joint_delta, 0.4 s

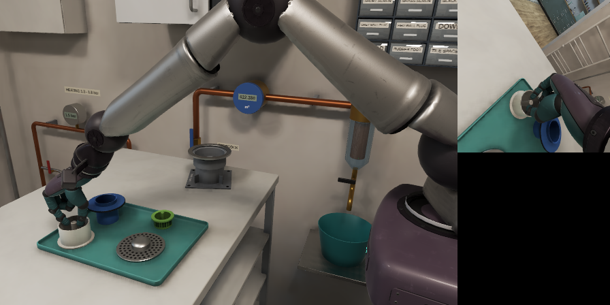R joints -20 57 -8 70 5 16 -10, 723 176 52, 4 -16 -99, 93 36 -2, 8, tips 15 31 124, 16 63 126, 6 44 75, -10 40 66, -21 39 60. Torso joints 730. Camera 127 579 452, 45 -82 -35, -87 -49 2

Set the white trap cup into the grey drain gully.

R501502501502500495500498t500502501i500496500m500500500r500500499l500500500
